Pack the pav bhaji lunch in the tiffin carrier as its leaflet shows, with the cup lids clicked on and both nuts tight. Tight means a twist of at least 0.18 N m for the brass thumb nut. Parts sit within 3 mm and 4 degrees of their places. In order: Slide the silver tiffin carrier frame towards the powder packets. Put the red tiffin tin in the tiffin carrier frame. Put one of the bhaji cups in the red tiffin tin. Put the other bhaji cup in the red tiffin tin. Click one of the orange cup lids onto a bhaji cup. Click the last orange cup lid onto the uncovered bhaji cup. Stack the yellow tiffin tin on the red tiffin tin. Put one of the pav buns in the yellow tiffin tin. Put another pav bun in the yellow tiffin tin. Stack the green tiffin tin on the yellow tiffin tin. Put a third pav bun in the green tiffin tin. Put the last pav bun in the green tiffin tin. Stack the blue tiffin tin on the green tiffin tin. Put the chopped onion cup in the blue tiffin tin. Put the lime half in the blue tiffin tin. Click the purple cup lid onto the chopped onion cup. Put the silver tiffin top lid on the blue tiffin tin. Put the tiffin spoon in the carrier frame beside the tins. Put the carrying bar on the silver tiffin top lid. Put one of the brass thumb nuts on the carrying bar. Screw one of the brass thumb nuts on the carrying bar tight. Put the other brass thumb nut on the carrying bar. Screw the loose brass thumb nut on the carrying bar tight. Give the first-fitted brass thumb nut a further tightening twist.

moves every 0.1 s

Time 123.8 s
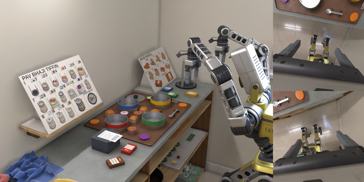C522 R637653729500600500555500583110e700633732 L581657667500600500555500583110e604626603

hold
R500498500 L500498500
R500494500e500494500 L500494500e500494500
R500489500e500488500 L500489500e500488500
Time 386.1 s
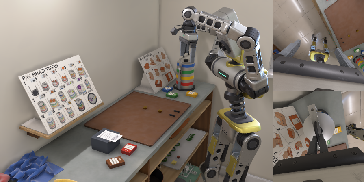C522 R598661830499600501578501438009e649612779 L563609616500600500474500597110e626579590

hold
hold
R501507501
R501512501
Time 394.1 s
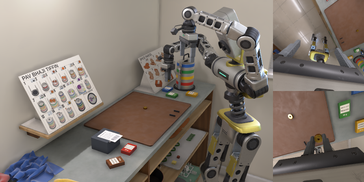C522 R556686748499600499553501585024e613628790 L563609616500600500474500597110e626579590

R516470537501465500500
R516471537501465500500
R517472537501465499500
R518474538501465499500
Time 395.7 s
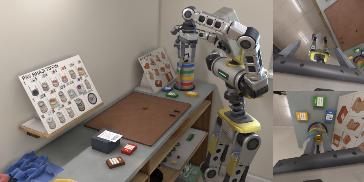C522 R585666812500600499404500528024e650628785 L563609616500600500474500597110e626579590

hold
hold
R501501506
R502502512
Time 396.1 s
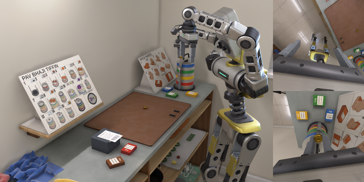C522 R585666813500600500404501528024e650627786 L563609616500600500474500597110e626579591

R501503509
R500504503501500501500
hold
hold
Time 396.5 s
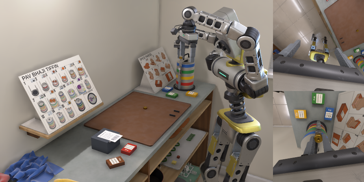C522 R585668815500600500404499528024e650628786 L563609616500600500474500597110e626579591

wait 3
R500501499500500499500
R500502499
R500503500
R500504500
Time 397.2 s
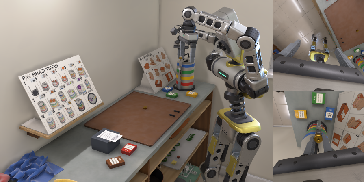C522 R585668815500600500404500528024e650628786 L563609616500600500474500597110e626579591

R500505500
R500506499499500500500
R500505499
R499504499
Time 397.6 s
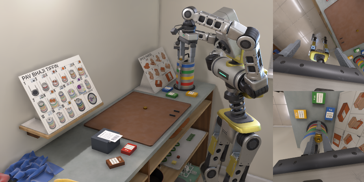C522 R586671815500600500404500528024e650629786 L563609616500600500474500597110e626579591

R499504499
R499503499
R500500500500500500500
R500500499
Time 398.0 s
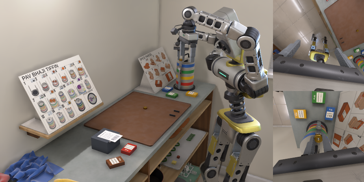C522 R586672815501600500404501528024e650629786 L563609616500600500474500597110e626579591

hold
hold
hold
hold
R499500499500522500500
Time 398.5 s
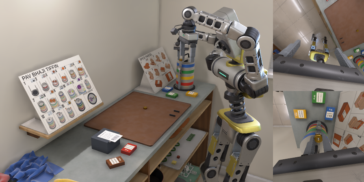C522 R586672815501600500404501528024e650629786 L563609616500600500474500597110e626579591

R499500499500545500500
R499500499500552501500
R499500499500553501500
R499500499500553500500
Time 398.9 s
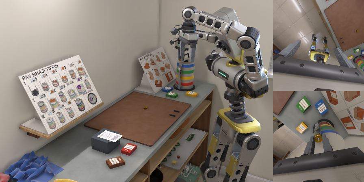C522 R586672815500600500448500585024e650626785 L563609616500600500474500597110e626579591

R499500499499553500500
R499500499500553501500
R499500499500553500500
R499500499499552500500
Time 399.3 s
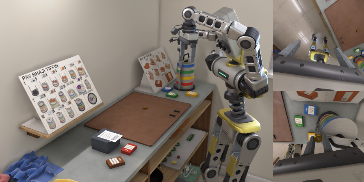C522 R586672815500600500525500597024e650621784 L563609616500600500474500597110e626579591

R499500499500552501500
R499500499500553501500
R499500499499553500500
R499500499499552500500
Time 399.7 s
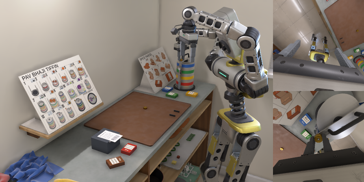C522 R586672815500600500592500540024e649617782 L563609616500600500474500597110e626579591

R499500499500552501500
R499500499500552501500
R499500499499552501500
R499500499499553501500
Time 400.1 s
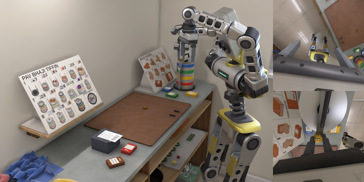C522 R586672815500600500596500472024e648611779 L563609616500600500474500597110e626579591

R499500499500553500500
R499500499500552500500
R499500499500552501500
R499500499500552500500
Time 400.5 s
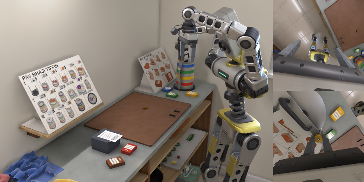C522 R586672815500600500537500407024e645604776 L563609616500600500474500597110e626579591

R499500499500549500500e489483491
R499500499500530501500
R499500499500510500500
hold
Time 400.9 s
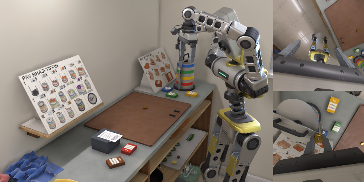C522 R586672815500600501500501400024e642600774 L563609616500600500474500597110e626579591

hold
R500500500500500500500
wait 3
R500500500500500500510
hold
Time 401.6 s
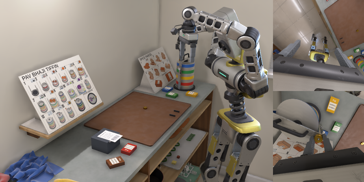C522 R586672815500600500500500400034e642600774 L563609616500600500474500597110e626579590

R500500500500498500500
R499500499500481500500
R499500499500459500500
R500500500500449500500
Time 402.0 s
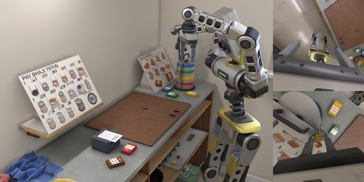C522 R585672815500600500531500405034e644603775 L563609616500600500474500597110e626579590

R500500500500447500500
R500500500500446500500
R500500500500446500500
R500500500500447500500
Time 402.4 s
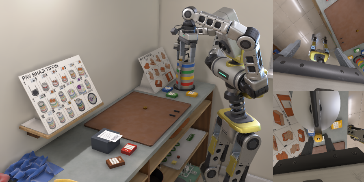C522 R585672815499600500591501458034e648610779 L563609616500600500474500597110e626579590

R500500500500447500500
R500500500500447500500
R500500500500447500500
R500500500500446500500
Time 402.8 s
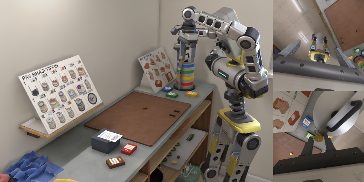C522 R585672815499600500593501537034e650617782 L563609616500600500474500597110e626579590

R500500500501446500500
R500500500501447500500
R500500500500447500500
R500500500500446499500
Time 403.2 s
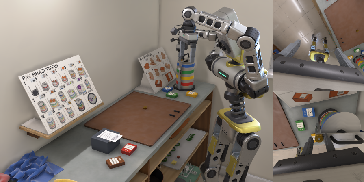C522 R585672815499600499536501593034e651622784 L563609616500600500474500597110e626579590

R500500500500446499500
R500500500500447500500
R500500500500447500500
R500500500500446500500
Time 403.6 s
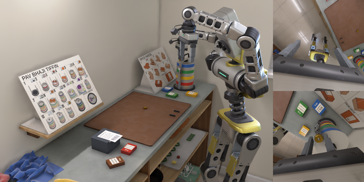C522 R585672815500600499466501594034e650626785 L563609616500600500474500597110e626579590

R500500500500446500500
R500500500500447500500
R500500500500447500500
R500500500501446500500
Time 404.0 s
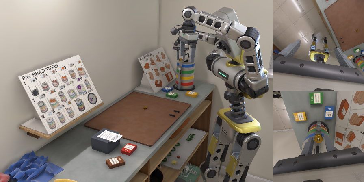C522 R585672815501600499408501539034e650630786 L563609616500600500474500597110e626579590

R500500500500446500500
R500500500500447500500
R500500500500448501500
R500500500500465500500
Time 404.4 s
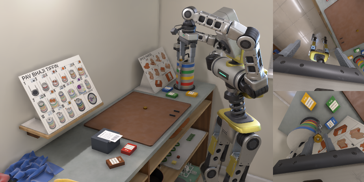C522 R585672815500600500409500459034e650632787 L563609616500600500474500597110e626579590

R500500500500487500500
hold
R501500500500500500466
hold
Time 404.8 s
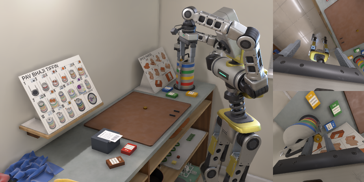C522 R586672815500600500420500440025e650633787 L563609616500600500474500597110e626579590

hold
hold
R499500499500501500500
R499500499500518500500
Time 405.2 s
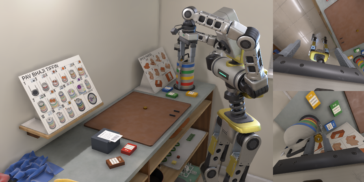C522 R586672815500600500417500444025e650633787 L563609616500600500474500597110e626579591

R499500499500539500500
R499500499500549500500
R499500499500551500500
R499500499500552500500
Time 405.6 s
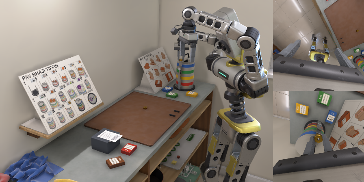C522 R586672815500600500400500504025e650630786 L563609616500600500474500597110e626579591

R500500499500552500500
R500500499500552500500
R500500499499552500500
R500500499499552500500
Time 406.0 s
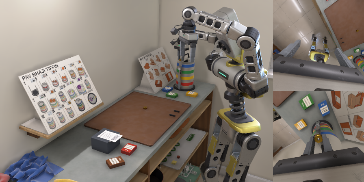C522 R585672815500600500441500581025e650627785 L563609616500600500474500597110e626579591

R500500499500552500500
R500500499500552500500
R500500499499552500500
R500500499499551500500
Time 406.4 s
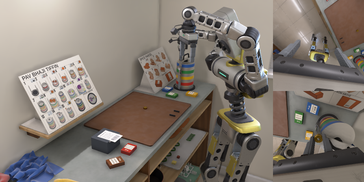C522 R585672815500600500516500599025e650623784 L563609616500600500474500597110e626579591

R500500499499551500500
R500500498499552500500
R500500498499552500500
R500500498499552500500
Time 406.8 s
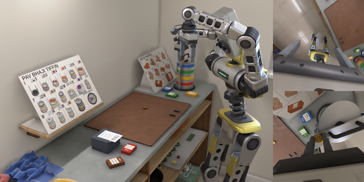C522 R586672815500600500582500558025e650618782 L563609616500600500474500597110e626579591

R500500498500552501500
R500500498500551501500
R499500498499551500500
R499500498499552500500
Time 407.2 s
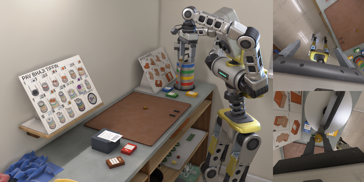C522 R586672815500600501598500482025e649613780 L563609616500600500474500597110e626579591

R499500498499552501500
R499500498499552501500
R499500498500552501500
R499500498500551500500
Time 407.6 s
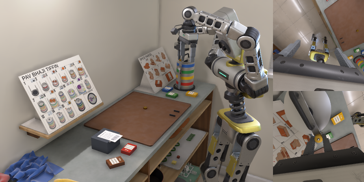C522 R586672815500600501556501417025e647606777 L563609616500600500474500597110e626579591

R499500499500551500500
R498500499500552501500
R498500499500550501500
R498500499500534501500
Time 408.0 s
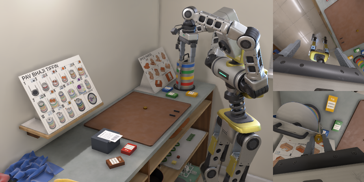C522 R586672815500600501485501401025e643600774 L563609616500600500474500597110e626579591

hold
R499500499500502500500
hold
R498500499500500500510
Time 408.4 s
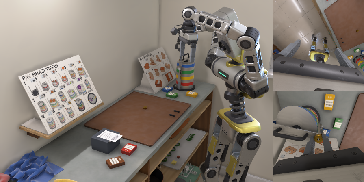C522 R586672815500600501479501402025e642599773 L563609616500600500474500597110e626579591

R498500499500499500509
R499500500500499500500
hold
R501500500500499500500
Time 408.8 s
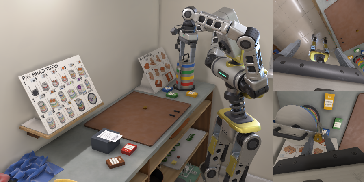C522 R585672815500600500480501402034e642599773 L563609616500600500474500597110e626579590

R500500500500482500500
R500500500500461500500
R500500500500451500500
R500500500500449500500
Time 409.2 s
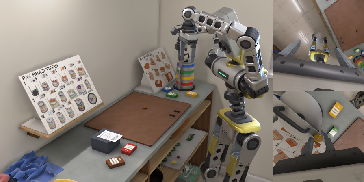C522 R585672815500600500537500407034e645603776 L563609616500600500474500597110e626579590

R500500500500449500500
R500500500500448500500
R500500500500448500500
R500500500500449500500
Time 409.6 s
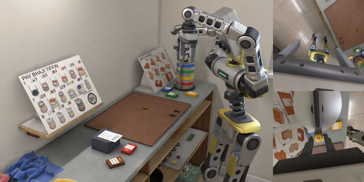C522 R585672815499600500588501453034e648611779 L563609616500600500474500597110e626579590

R500500500500449500500
R500500500500449500500
R500500500500449500500
R500500500500448500500
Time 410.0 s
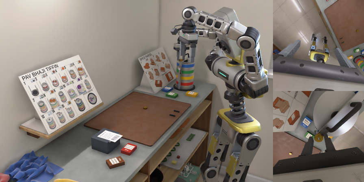C522 R585672815499600499592501539034e650617782 L563609616500600500474500597110e626579590

R500500500500448500500
R500500500501449500500
R500500500501449500500
R500500500500448499500
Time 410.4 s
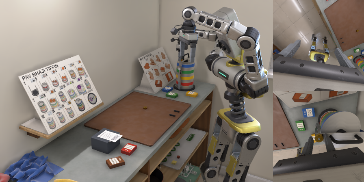C522 R585672815500600500537500593034e651622783 L563609616500600500474500597110e626579590

R500500500500448499500
R500500500500449500500
R500500500500449500500
R500500500500448500500
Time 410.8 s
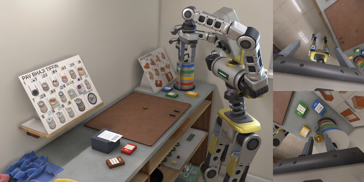C522 R585672815500600499460501592034e650626785 L563609616500600500474500597110e626579590

R500500500500448500500
R500500500500449500500
R500500500500449500500
R500500500501448500500
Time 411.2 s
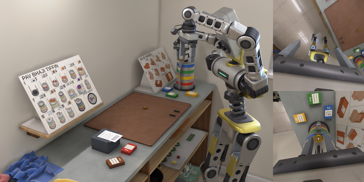C522 R585672815501600500407501536034e650629786 L563609616500600500474500597110e626579590

R500500500500448500500
R500500500500449500500
R500500500500449500500
R500500500500450500500
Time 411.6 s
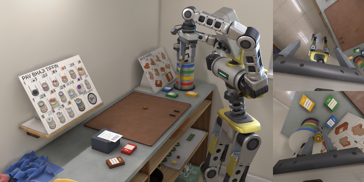C522 R585672815501600500409501459034e650632787 L563609616500600500474500597110e626579590

R500500500500466500500
R500500500500487500500
hold
R500500500500500500466
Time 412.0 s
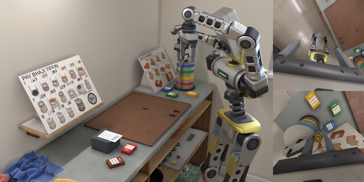C522 R585672815501600500419501441034e650633787 L563609616500600500474500597110e626579590

hold
hold
hold
R499500499500502501500
R499500500500518501500
